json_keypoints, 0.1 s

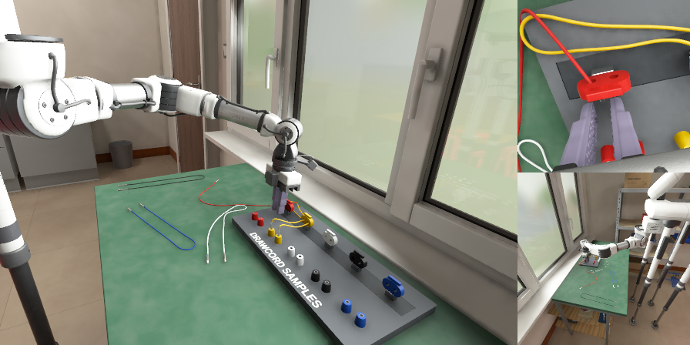R 755 -5 44, -8 0 -100, -1 -100 0, 15. Base. Camera 323 -627 452, 47 80 -37, 87 -49 3
{"arm": {"points": [764.9, -5.0, 163.8, 755.2, 12.9, 44.2, 754.7, -22.0, 44.2]}, "base": [0.0, 0.0, 0.000]}

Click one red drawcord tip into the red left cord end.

{"arm": {"points": [784.0, -4.6, 163.2, 762.3, 13.2, 45.2, 761.8, -21.8, 45.2]}}
